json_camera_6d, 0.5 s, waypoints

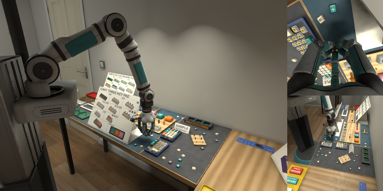R 22 233 1080, 2 94 34, 40 -32 86, 14, tips 0 -15 146, 14 -4 146, 9 12 146, -9 13 146, -15 -5 146. Base. Camera 644, -2 -94 -34
{"arm": {"position": [0.022, 0.233, 1.080], "rotation": [-0.917, -0.119, 0.382, 0.399, -0.319, 0.860], "gripper": 0.014, "thumb": [0.000, -0.015, 0.146], "index": [0.014, -0.004, 0.146], "middle": [0.009, 0.012, 0.146], "ring": [-0.009, 0.013, 0.146], "little": [-0.015, -0.005, 0.146]}, "base": [0.000, 0.000, 0.000]}

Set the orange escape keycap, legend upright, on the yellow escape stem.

{"arm": {"position": [0.064, 0.234, 1.057], "rotation": [-0.961, 0.113, -0.251, -0.274, -0.322, 0.906], "gripper": 0.013, "thumb": [0.000, -0.015, 0.147], "index": [0.015, -0.005, 0.146], "middle": [0.009, 0.011, 0.146], "ring": [-0.009, 0.012, 0.146], "little": [-0.015, -0.005, 0.146]}, "base": [0.000, 0.000, 0.000]}
